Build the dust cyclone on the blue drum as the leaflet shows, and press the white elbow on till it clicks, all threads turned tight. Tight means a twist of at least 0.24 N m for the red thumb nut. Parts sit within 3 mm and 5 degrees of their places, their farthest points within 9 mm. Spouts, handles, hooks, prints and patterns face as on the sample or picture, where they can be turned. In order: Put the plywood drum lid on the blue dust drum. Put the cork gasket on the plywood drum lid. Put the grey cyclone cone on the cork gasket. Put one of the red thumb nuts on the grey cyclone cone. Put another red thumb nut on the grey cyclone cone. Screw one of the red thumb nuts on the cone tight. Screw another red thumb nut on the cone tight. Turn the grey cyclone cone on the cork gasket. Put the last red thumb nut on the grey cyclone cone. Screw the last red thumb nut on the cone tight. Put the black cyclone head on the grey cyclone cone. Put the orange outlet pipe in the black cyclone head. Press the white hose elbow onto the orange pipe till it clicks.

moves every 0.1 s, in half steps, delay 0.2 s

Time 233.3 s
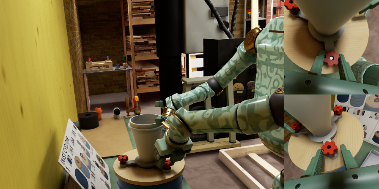C514 R505613496455555430416500554041e584578580 L514614460480584550593501537031e574545386

R489502469
R511502484
R523502507
R525502529
R533502539
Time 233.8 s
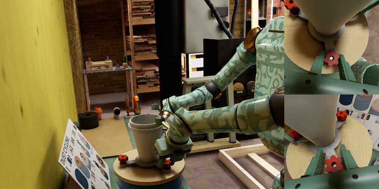C514 R503613489454556431416499555042e583580576 L514614460480584550593501537031e574545386

R530502538
R509502527
R489500516
R472500496
R470502474
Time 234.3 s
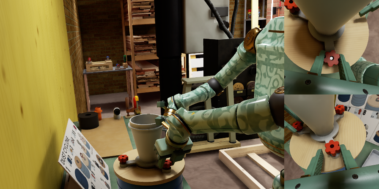C514 R508613498455555430416499554041e586577583 L514614460480584550593500537031e574545386

R468502463
R469502465
R491502473
R509500483
R522502505
